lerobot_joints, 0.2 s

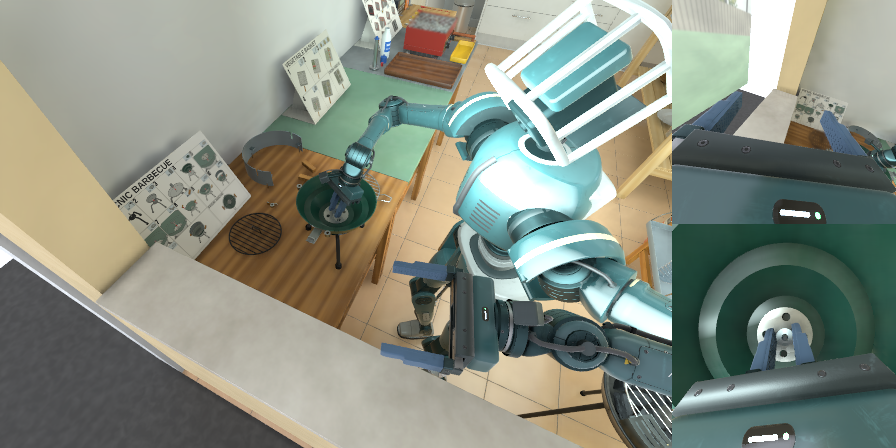R joints 58 51 -67 121 -121 83 33, 444 -173 162, 32 12 -94, 51 -86 6, 23. L joints 57 126 -37 141 67 -8 -125, 394 320 531, 95 -30 -7, -30 -95 1, 110. Torso joints 500. Base. Camera 488 499 941, -4 -62 -78, -100 7 0
{"right_j1.pos": 58.5, "right_j2.pos": 51.3, "right_j3.pos": -66.6, "right_j4.pos": 120.8, "right_j5.pos": -121.2, "right_j6.pos": 83.1, "right_j7.pos": 33.1, "right_grip.pos": 21, "left_j1.pos": 57.0, "left_j2.pos": 125.7, "left_j3.pos": -36.9, "left_j4.pos": 140.7, "left_j5.pos": 66.6, "left_j6.pos": -8.0, "left_j7.pos": -124.8, "left_grip.pos": 100, "t1.pos": 500.0, "forward.pos": 0.0, "left.pos": 0.0, "turn_left.pos": 0.0}

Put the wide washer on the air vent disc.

{"right_j1.pos": 58.5, "right_j2.pos": 51.0, "right_j3.pos": -66.7, "right_j4.pos": 121.2, "right_j5.pos": -121.5, "right_j6.pos": 83.3, "right_j7.pos": 33.6, "right_grip.pos": 0, "left_j1.pos": 57.0, "left_j2.pos": 125.9, "left_j3.pos": -37.1, "left_j4.pos": 140.6, "left_j5.pos": 66.6, "left_j6.pos": -7.8, "left_j7.pos": -124.9, "left_grip.pos": 100, "t1.pos": 500.0, "forward.pos": 0.0, "left.pos": 0.0, "turn_left.pos": 0.0}
